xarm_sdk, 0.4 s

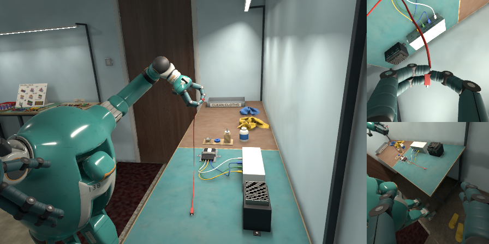R 331 -333 368, 29 73 -61, 73 -59 -35, 126, tips 0 -75 146, 12 74 147, -12 74 147. L 449 338 381, 69 16 -70, 25 86 45, 3, tips 0 12 129, 12 -5 129, -12 -11 130. Base. Camera 765 -618 631, -38 87 -31, 93 37 -7
right.set_servo_cartesian([331.4, -333.2, 367.6, -150.4, -45.1, 29.5])
right.set_gripper_position(850)
right.move_thumb(0.0, -74.9, 145.6)
right.move_index(11.5, 73.6, 146.7)
right.move_middle(-11.5, 73.6, 146.7)
left.set_servo_cartesian([448.9, 338.2, 381.4, 147.6, 33.8, 144.1])
left.set_gripper_position(18)
left.move_thumb(0.0, 11.7, 129.1)
left.move_index(11.5, -4.6, 129.0)
left.move_middle(-11.5, -11.4, 130.5)
base.move(0.0, 0.0, 0.0)

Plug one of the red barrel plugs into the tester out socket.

right.set_servo_cartesian([331.4, -333.3, 367.5, -150.4, -45.1, 29.5])
left.set_servo_cartesian([448.8, 338.2, 381.6, 147.6, 33.8, 144.1])
left.set_gripper_position(3)
left.move_thumb(0.0, -5.0, 117.0)
left.move_index(11.5, 6.9, 121.3)
left.move_middle(-11.5, 5.1, 121.0)
